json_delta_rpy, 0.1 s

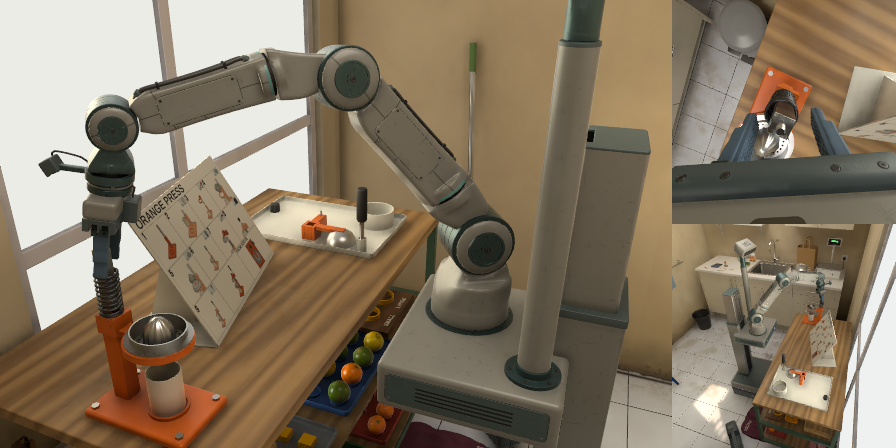R 564 383 275, 17 9 -98, 47 -88 0, 56. Base. Camera -109 1010 702, 37 -84 -40, -92 -40 -1

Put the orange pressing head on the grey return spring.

{"arm": {"position": {"x": 0.4, "y": -0.8, "z": 15.6}}}
